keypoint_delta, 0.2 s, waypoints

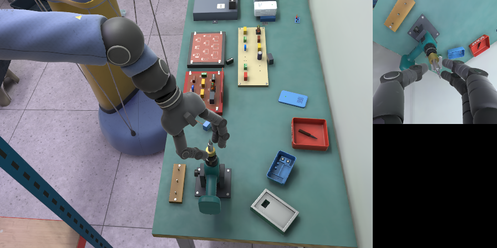R -14 709 445, 42 90 -14, 75 -26 61, 29, tips 0 -26 176, 15 25 178, -15 25 178. Base. Camera 1712, -8 80 59, 99 10 0

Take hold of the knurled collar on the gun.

R512497495482506511471515513t500500500i500500500m500500500 B500500500
